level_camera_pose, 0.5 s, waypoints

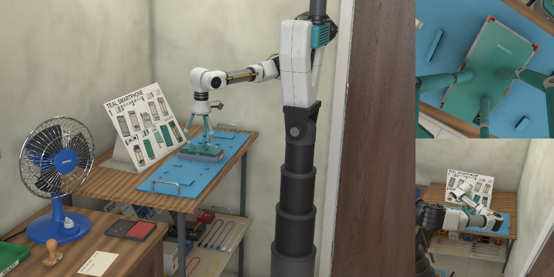R -24 752 2117, 0 100 0, -32 0 -95, 41, tips 0 -28 200, 24 13 199, -23 13 199. Base. Camera 809, 0 32 95, 100 -1 0
R494688779500600500468500405041t500500500i500500500m500500500 B500500500

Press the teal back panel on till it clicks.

R494692779500600500468500405042m499501500
